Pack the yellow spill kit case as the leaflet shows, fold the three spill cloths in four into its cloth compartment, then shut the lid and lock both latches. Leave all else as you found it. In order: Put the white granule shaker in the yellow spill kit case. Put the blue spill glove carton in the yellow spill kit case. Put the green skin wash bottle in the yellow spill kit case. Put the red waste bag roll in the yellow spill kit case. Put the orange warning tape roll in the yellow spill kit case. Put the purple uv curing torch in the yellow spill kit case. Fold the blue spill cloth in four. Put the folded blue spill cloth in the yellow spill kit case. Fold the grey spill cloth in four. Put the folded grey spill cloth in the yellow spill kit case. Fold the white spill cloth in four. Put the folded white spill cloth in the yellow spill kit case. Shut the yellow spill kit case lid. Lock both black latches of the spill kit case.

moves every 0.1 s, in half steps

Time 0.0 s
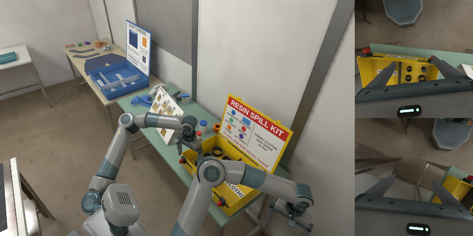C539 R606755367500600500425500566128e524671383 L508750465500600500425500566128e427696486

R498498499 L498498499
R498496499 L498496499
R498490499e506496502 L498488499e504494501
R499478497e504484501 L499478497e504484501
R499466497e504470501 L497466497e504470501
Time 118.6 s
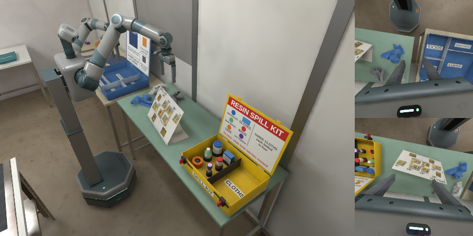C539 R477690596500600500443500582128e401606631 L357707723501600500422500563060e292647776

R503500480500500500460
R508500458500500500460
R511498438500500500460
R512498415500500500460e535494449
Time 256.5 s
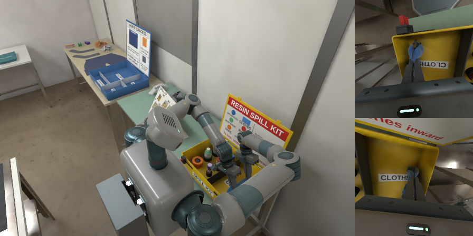C539 R593780451513593465554464424004e603684397 L570779435527593476446535576005e511691520

R476510532 L476510532
R476510532 L474510531
R476512532 L474512531
R476514532 L475514529e469498521
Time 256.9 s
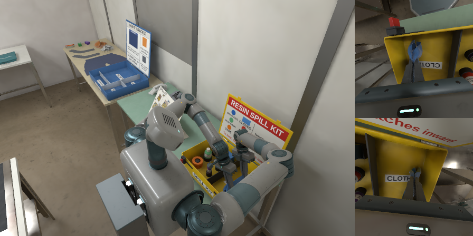C539 R589782457513593465554464424004e598686402 L566781441527593476446536576005e505692524

R477516530 L477516530
R478518528 L478518528
R480520527 L478520528502500501500
R480522527502500501500 L478522526
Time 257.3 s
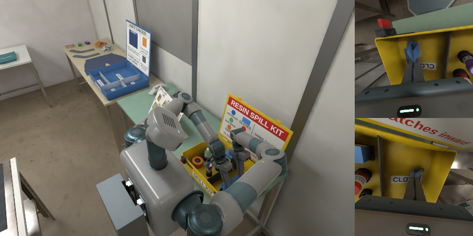C539 R586785462513593465554464424004e594689407 L563785446527593476446535576005e500692527

R480524527 L478524526
R481524525504500501500 L479524524501500503500
R484526522 L482526521503500503500
R485526518 L485526518
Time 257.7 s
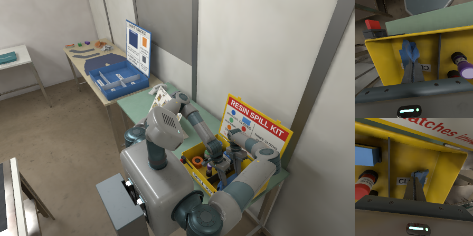C539 R583789466512593466554466423004e590693411 L559789451526594477446534577005e496694529

R488526515504500501500 L487528514
R490528511 L487528513502500501500
R493526508 L491528507502500501500
R494526506504498501500 L494526504504500501500
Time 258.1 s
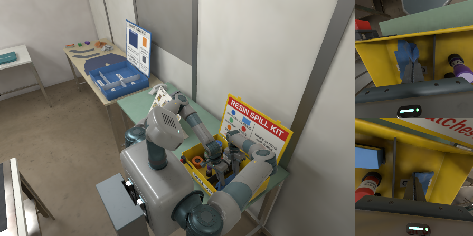C539 R581794469511594467555467423004e587697413 L558794453526594478445533577005e494697530

R497526503 L496524501
R498524499504500501500 L496524499503500503500
R499520496 L497520497
R501512496 L499514497
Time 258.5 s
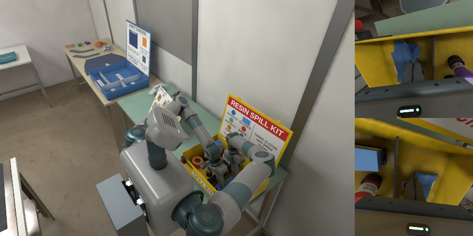C539 R581798469510594469555468423004e587700413 L557798453524595479445531577005e494700529

hold
R499502497 L499502497
R499500497
hold
hold
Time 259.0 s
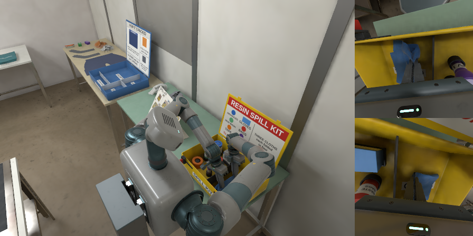C539 R581799469510595469555469423004e587700413 L557799453524595480445531577005e495700529

hold
hold
R499498497500500500526 L499498497500500500526
hold
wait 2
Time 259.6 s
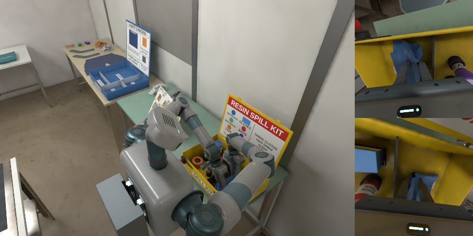C539 R581799469510594469555469423030e587701413 L557799453524595479445531577031e495700529

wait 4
R499498496
hold
hold
hold
R499494497 L499494497
R499488497 L499490497
R497480501502500501500 L496482499
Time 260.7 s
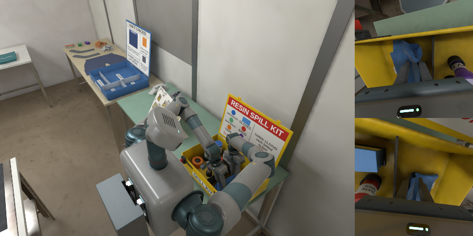C539 R581799469510594469555469423030e587700413 L557798453524595479445531577031e494700529

R494470504 L495474502503500499500
R491460507502498501500 L492462506e495466509
R490450511 L490452511
R487444513 L487446513
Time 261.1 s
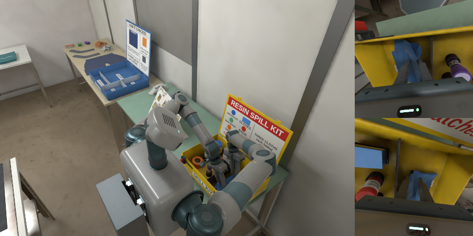C539 R580793471510595470556469423030e587697413 L557793455525595480445531578031e493696530

R487440514 L487444514
R487438513 L487440513
R490434509502500501500 L490434509501500503500
R495418502505500504500 L495418502505500504500
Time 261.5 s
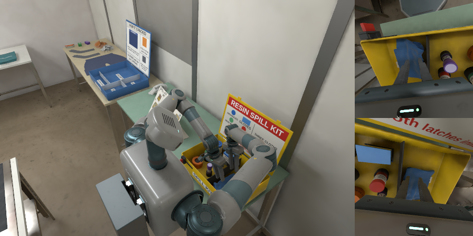C539 R578784473510595470556470423030e587691414 L554784457525595480445530578031e490689533

R502400494510500508500 L502400494510500508500
R506386487514502509500 L505388487514500509500e538400481
R507382486516500510500 L508382484515500512500
R507384486516500510500 L506384483515500512500
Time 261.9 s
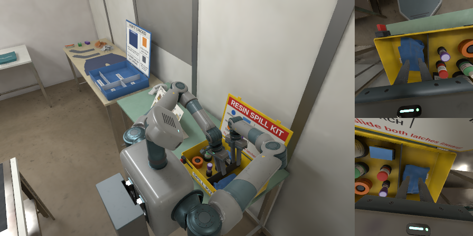C539 R579767472506597477557477421030e594680408 L555767457521597486444523579031e495674530

R505390487513500511500 L505390487515500512500
R504410489509500510500 L501412490512500508500
R501436492506500506500 L503436492509500505500
R500464494 L500464494
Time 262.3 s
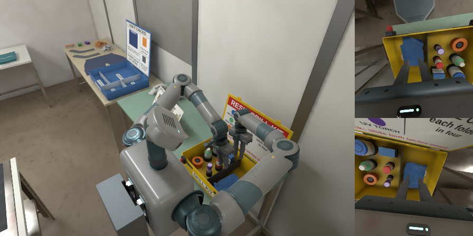C539 R579751471501599483558485420030e599671401 L556751455516599493443515581031e499661526

hold
hold
hold
hold
R503494492502500501540 L499494502502502501540
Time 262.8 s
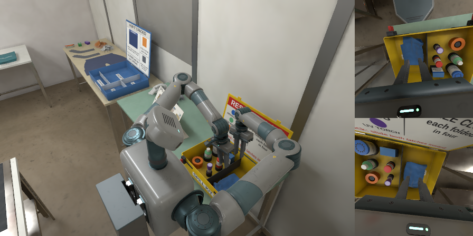C539 R579749471501599483558486420030e600670400 L556749455515599494442514581031e500659525

R509488486 L500486506503502499500
R521476476506500500500 L501472515505504498500
R531464466506500500500 L500460523508506494500
R543450456508500501500 L502444532513510494500e471456505
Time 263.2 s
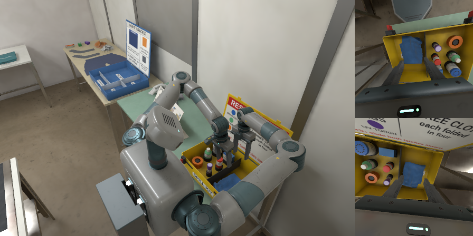C539 R582746468501599486558488419070e602668396 L556746457516599496444513582071e498657526

R549440445510500501500 L503432541515512493500
R555434439512500502500e541460413 L503424546518512491500
R558432436513500500500e539460406 L503420547518512491500
R560432438513500500500 L502420549518512491500
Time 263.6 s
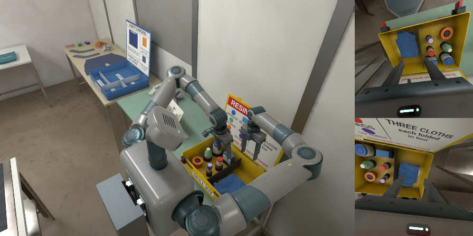C539 R591737459500600492558493419070e609661382 L557735465521598503450508586071e491648526

R557434439510500501500 L502422549516514491500
R551438446510500501500 L501430545515512493500
R544448454508500501500 L501440539513510492500
R531462464 L501456528510506495500e477476500
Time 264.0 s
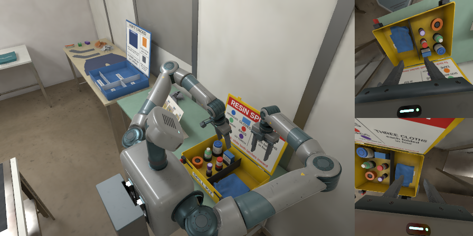C539 R600726451500600499558499419070e614657367 L557723472526596510457502590071e484642527

R521474476 L500470517508504496500
R511486487502500501500 L499482508
R505492493
hold
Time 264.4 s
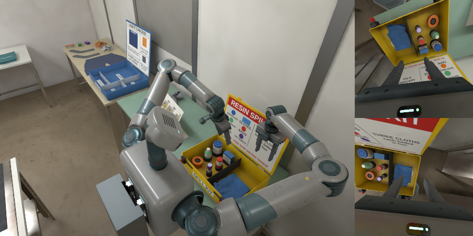C539 R603723448500600500558500419070e615656363 L557719475528595513459500591071e482639527

hold
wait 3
R496498499 L497500497
hold
hold
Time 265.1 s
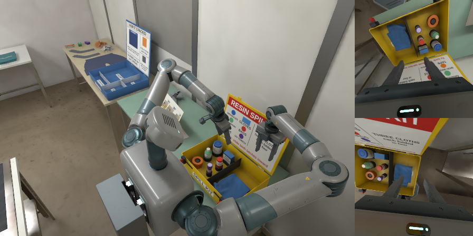C539 R603723448500600500558500419070e615656363 L557719475528595513459500591071e482639527

R498498499
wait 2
B500501500
B500504500
B500508500
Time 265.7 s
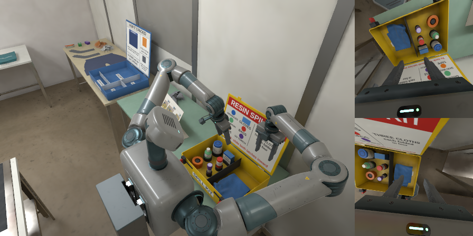C539 R603723448500600500558501419070e615656364 L557719475528595513459500591071e481639528

B500513500
B500517500
L495498502 B500521500
B500525500
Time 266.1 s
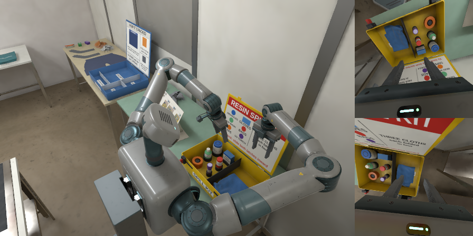C539 R599723453500600500558501419070e611656369 L554719480528595513459500591071e478639533

B499530500
B499534500
B500538500
B500541501
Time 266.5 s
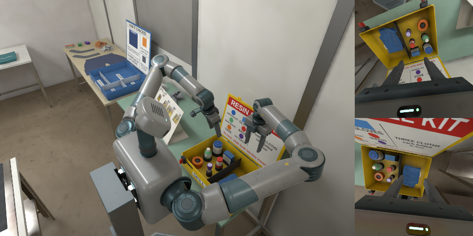C539 R591723464500600500558501419070e603656380 L546719491528595513459500591071e470639544

B500545501
R497500501 B499549500
B500553500
B499556500
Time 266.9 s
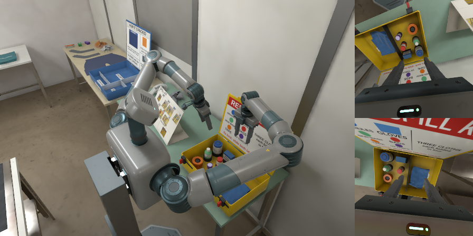C539 R580723480499600500558501419070e592656396 L535719508528595513458500591071e458639560

B499558501
B499561500
B500564500
B500567500
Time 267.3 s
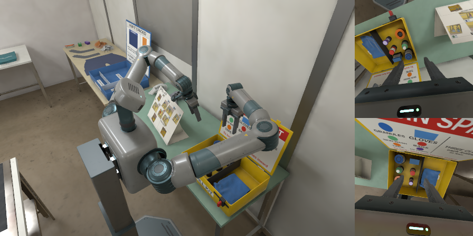C539 R566723501500600500558501419070e578656416 L520719528528595513458500591071e444639580

B499569501
B499571501
B499573500
B500575500
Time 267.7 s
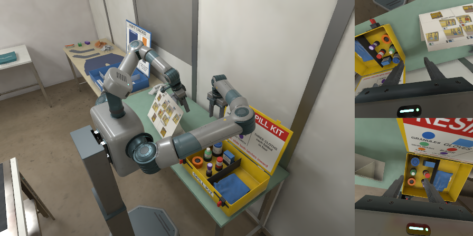C539 R549723525500600500558500419070e561656440 L503719552528595513458500591071e427639604

B499577500
B499578500
B499578500
B500578501
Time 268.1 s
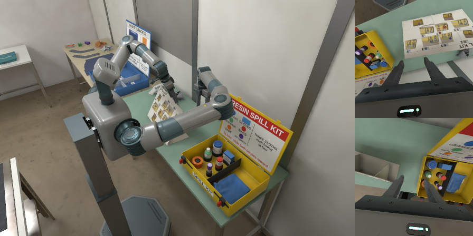C539 R531723551500600500558500419070e543656466 L485719578528595513458500591071e409639630

B499579501
B499580500
B499580500
B500579501
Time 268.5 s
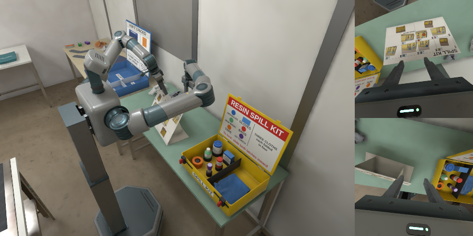C539 R512723578500600500558500419070e524656493 L466719605528595513458500591071e390639657

B499579501
B499578500
B499577500
B500575500
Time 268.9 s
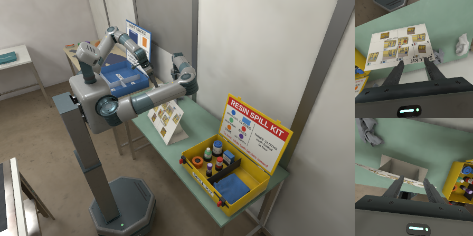C539 R493723604500600500558500419070e505656519 L447719631528595513458500591071e371639683

B500574500
B499573500
B499571501
B499568501
